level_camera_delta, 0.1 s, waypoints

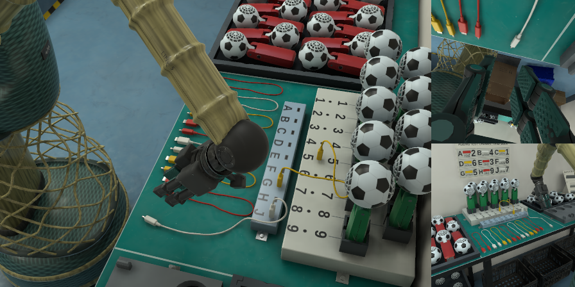R -121 750 598, -59 76 27, -39 3 -92, 32. Camera 889, -4 73 69, 100 5 0

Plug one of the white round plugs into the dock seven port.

R466535500513503532500
